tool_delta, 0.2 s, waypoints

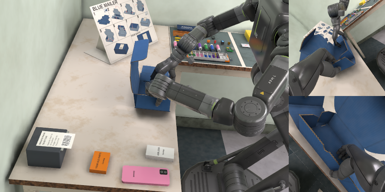R 167 855 1399, 8 100 2, -96 8 -27, 59, tips 16 12 124, 20 91 124, 4 79 125, -12 79 121, -27 81 109. L 122 785 1159, -1 97 24, 4 24 -97, 0, tips 15 -39 124, 17 -51 125, 6 -45 63, -10 -43 56, -22 -42 51. Base. Camera 1694, 5 55 83, 100 -9 0

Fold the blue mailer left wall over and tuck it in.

R501491516507499500485t500503500i502495501m500500500r500500500l500500500 L499502502503501501500t502491496i502510496m500500500r500500500l501501500 B500500500
